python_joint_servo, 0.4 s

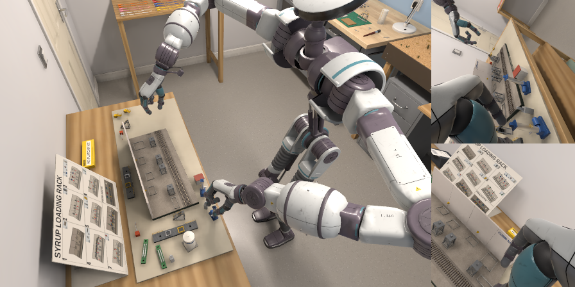R joints 122 66 -120 120 65 -46 45, 639 -261 1083, 0 0 -100, 94 34 0, 18, tips 21 31 153, 23 85 155, 9 55 93. L joints 107 81 -121 131 51 -21 -14, 530 264 991, 50 5 -86, -26 96 -10, 12, tips 22 -35 154, 23 -81 155, 9 -54 93. Torso joints 543. Base. Camera 691 805 1958, -21 -64 -74, -95 32 -1
right.servo_j([2.131, 1.146, -2.093, 2.089, 1.127, -0.803, 0.787])
right.gripper.move(0.018)
right.move_thumb(0.021, 0.031, 0.153)
right.move_index(0.023, 0.085, 0.155)
right.move_middle(0.009, 0.055, 0.093)
left.servo_j([1.867, 1.411, -2.110, 2.288, 0.889, -0.359, -0.240])
left.gripper.move(0.012)
left.move_thumb(0.022, -0.035, 0.154)
left.move_index(0.023, -0.081, 0.155)
left.move_middle(0.009, -0.054, 0.093)
torso.move(0.543)
base.move(0.000, 0.000, 0.000)

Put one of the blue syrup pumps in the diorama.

right.move_thumb(0.022, 0.031, 0.153)
right.move_index(0.023, 0.085, 0.154)
left.servo_j([1.734, 1.389, -2.059, 2.292, 0.638, -0.348, -0.034])
left.move_thumb(0.022, -0.036, 0.153)
left.move_middle(0.008, -0.054, 0.093)
